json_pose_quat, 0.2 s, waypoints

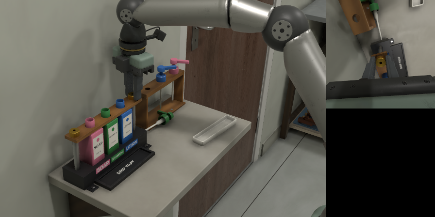R 631 62 153, 0 0 -100, -98 20 0, 22. Camera -46 937 742, 48 -72 -50, -83 -56 2
{"arm": {"position": [0.631, 0.062, 0.153], "rotation": [0.000, -0.631, 0.776, 0.000], "gripper": 0.022}}

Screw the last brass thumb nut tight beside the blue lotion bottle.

{"arm": {"position": [0.632, 0.062, 0.154], "rotation": [0.000, -0.416, 0.909, 0.000], "gripper": 0.014}}
